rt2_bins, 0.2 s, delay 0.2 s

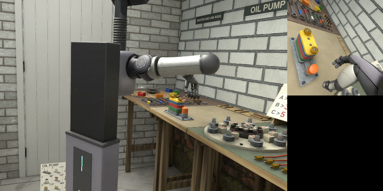R 413 -216 1002, 1 1 -100, 99 -11 1, 51, tips 12 7 104, 20 71 106, 5 71 106, -8 34 55. Base. Camera -843 -846 1203, 79 60 -16, 61 -79 6

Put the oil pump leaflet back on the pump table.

0 128 128 128 128 128 128 41 128 119 128 126 137 128 127 135 128 127 128 145 128 128 128
